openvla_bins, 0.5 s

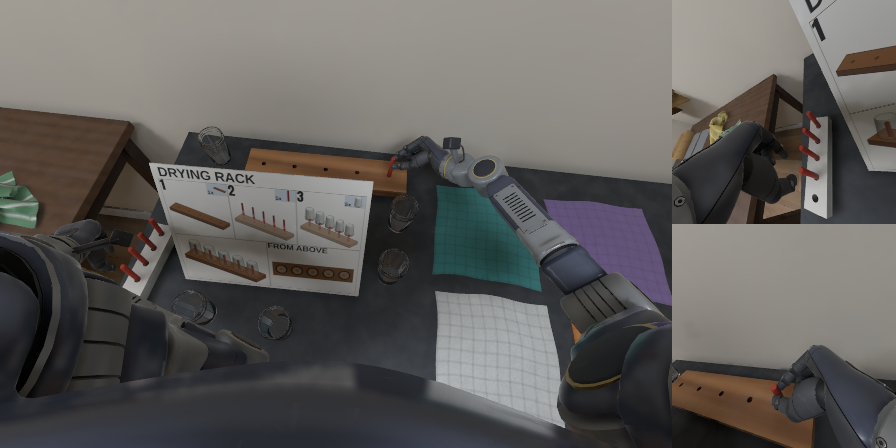R 155 -163 779, -78 19 60, 13 -88 45, 2, tips 15 32 125, 16 55 126, 6 44 68, -10 42 60, -21 40 55. L -453 67 606, -12 52 85, 42 80 -43, 14, tips 15 -27 124, 15 -68 126, 6 -44 74, -10 -40 66, -21 -39 60. Base. Head 6 64. Camera 726, 0 -43 -90

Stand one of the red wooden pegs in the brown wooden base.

128 129 131 128 128 128 0 128 128 128 128 128 128 128 128 128 128 128 128 128 128 128 128 128 128 128 128 128 37 128 128 128 128 128 128 128 128 128 128 128 128 128 128 128 128 128 128 128 128
